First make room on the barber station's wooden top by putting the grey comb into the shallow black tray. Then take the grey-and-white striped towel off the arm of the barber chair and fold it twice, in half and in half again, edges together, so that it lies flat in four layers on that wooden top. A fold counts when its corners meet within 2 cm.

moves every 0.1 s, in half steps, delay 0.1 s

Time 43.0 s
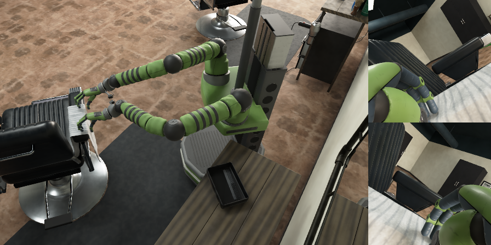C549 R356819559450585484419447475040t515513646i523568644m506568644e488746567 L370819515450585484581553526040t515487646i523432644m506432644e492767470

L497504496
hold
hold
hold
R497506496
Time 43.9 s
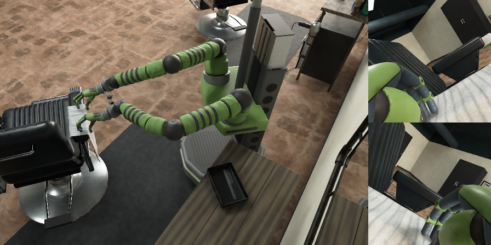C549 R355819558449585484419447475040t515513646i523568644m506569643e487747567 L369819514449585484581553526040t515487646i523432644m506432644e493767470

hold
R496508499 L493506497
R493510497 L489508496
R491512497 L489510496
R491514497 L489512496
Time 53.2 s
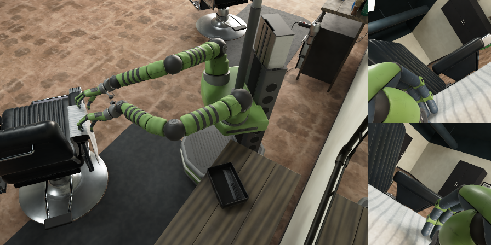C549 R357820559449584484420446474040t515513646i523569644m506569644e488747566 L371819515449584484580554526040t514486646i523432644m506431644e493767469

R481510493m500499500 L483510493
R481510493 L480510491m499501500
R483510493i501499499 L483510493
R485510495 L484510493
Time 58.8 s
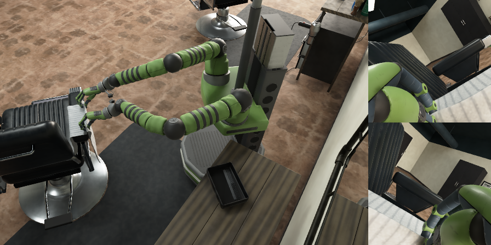C549 R357817559450585484419447475007t515529647i523551643m506553643e488745567 L371817515449585484581553526004t515470647i522452643m506449643e493765469

R502504500t500506499i499495498 L502504498t501492499i499505498m500502499
R502502500t501506499i499495498m500498499 L502504498t501491499i499506498m500503499
Rt501507499i499495498m500497499 Lt501489500i498508498m500503500
Rt501509499i499493498m500496499 L500504498t501488499i498509497m500504499
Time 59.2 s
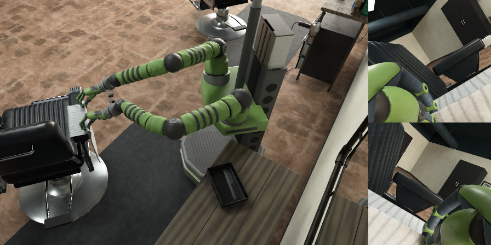C549 R357817559450585484419447475002t515533646i522548642m506551643e489744567 L371817515449585484581553526001t515468646i523452643m506451642e493765469

Rt501510499i499492498m500496499
Rt501511499m500496499 Lt501488499
Rt501512499i499491497m500496499 Li498509497
hold
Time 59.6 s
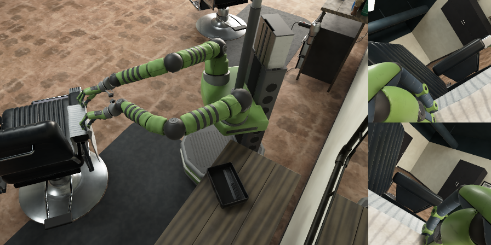C549 R357817559450585484419447474000t515533646i523547643m506548642e489744567 L371817515449585484581553526000t515467646i523452643m506452643e493764469

Rt501513499i498491497m500496499
Lm499504499
Rm499495499 Li498510496
Ri498491496
Lt501487499
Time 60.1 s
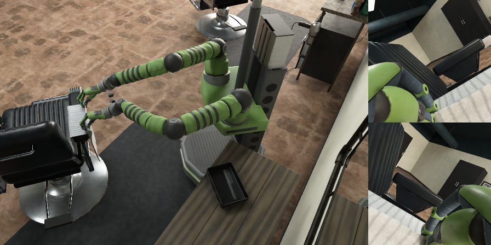C549 R357817559450585484419447474000t514533646i523546644m506547643e489744567 L371817515449585484581553526000t515467646i524453644m506453643e493764469

hold
hold
Rt501514499
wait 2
Le497482507
Le496456513
Le492434524
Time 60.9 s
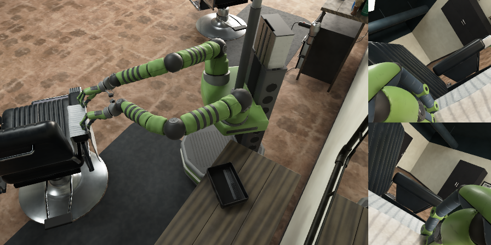C549 R357817559449585484419447474000t514533646i524546644m506547643e489744567 L371817515449585484581553526000t515467646i524453644m505453643e493762469

Le491420532
Le492420536
Le493424540
Le493430542
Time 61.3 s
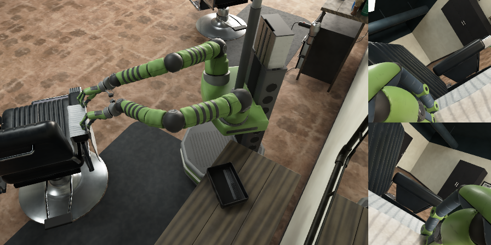C549 R357817559449585484419447474000t514533646i524546644m506547643e489744567 L371817515449584484581554526000t515467646i524453644m505453643e492753473

Le494432546
Le494440546
Re493476516
Re483454533
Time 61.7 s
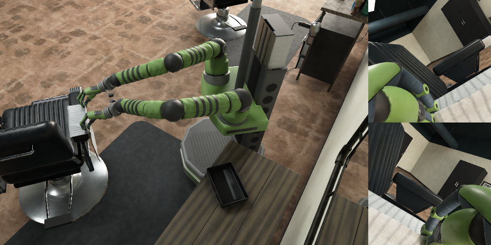C549 R357817559449585484419447474000t514533646i524546644m506547643e489744567 L371817515449584484581553526000t515467646i524453644m505453643e491742479

Re478442547
Re475442553
Re473444557
R498508498e474448559
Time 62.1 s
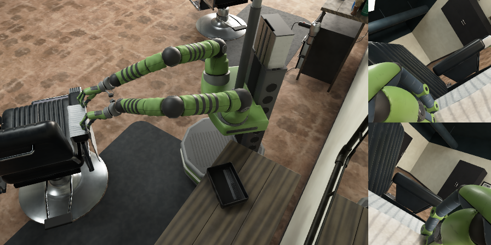C549 R357817559449585484419447475000t514533646i524546644m506547643e486737573 L371817515449585484581553526000t515467646i524453644m505453643e491740481

Re474452561
Re474456563
Re473460566
Re473464566
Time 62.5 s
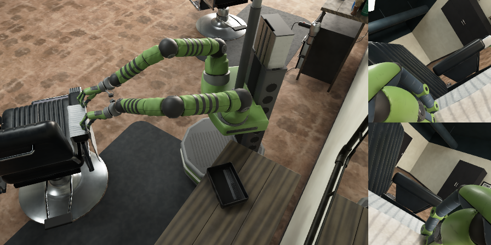C549 R357817559449585484419447475000t514533646i524546644m506547643e481730582 L371817515449585484581553526000t515467646i524453644m505453643e491740481

Re473468568
Re474472570
Re474476572
Re472480572
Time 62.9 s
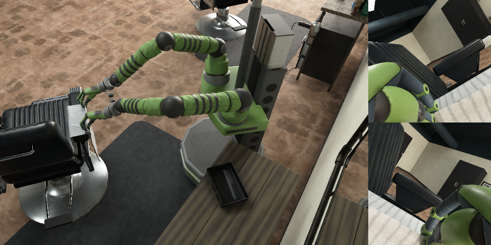C549 R357817559449585484419447475000t514533646i524546644m506547643e476725594 L371817515449585484581553526000t515467646i524453644m505453643e491740481

Re472482574
Re473486576
Re473492576
Re473496578
